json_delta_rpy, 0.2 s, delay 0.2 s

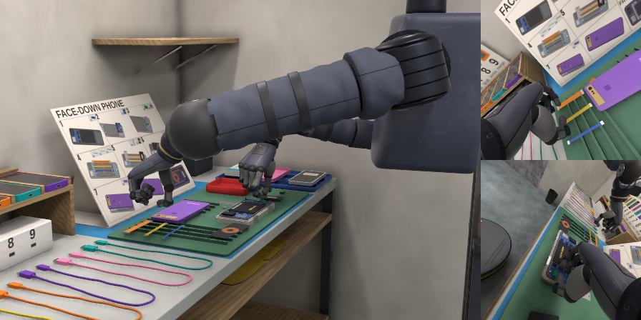R 415 -248 884, 1 4 -100, 22 98 4, 4, tips 17 33 107, 18 61 108, 6 43 74, -10 40 66, -21 39 60. L 595 9 914, 0 0 -100, -99 15 0, 11, tips 18 -28 106, 18 -65 107, 6 -43 74, -10 -40 66, -21 -39 59. Base. Camera 54 1215 1291, 27 -94 -20, -96 -27 0

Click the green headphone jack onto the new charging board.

{"right": {"position": {"x": 0.4, "y": 0.0, "z": -3.9}, "rotation": {"roll": 0.4, "pitch": 0.0, "yaw": 0.0}, "grip": 0.00, "thumb": {"thumb_x": 0.0, "thumb_y": 3.5, "thumb_z": 0.1}, "index": {"index_x": -0.2, "index_y": -3.2, "index_z": 0.2}}}
